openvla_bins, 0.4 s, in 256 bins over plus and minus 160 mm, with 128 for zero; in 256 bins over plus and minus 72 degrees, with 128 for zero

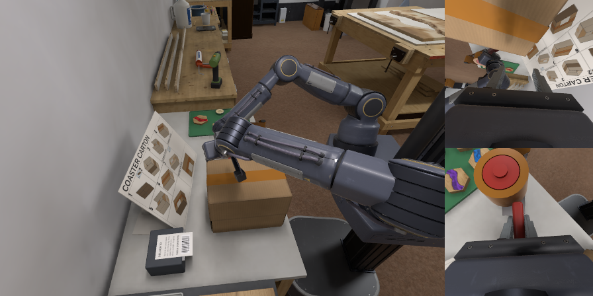R 79 -13 1020, 33 24 91, 86 32 -39, 22. L -13 17 696, -19 19 96, -94 25 -23, 60. Base. Camera 1591, -3 -74 -68

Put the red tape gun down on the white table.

122 139 137 128 128 128 0 128 128 128 128 128 128 139 128 128 128
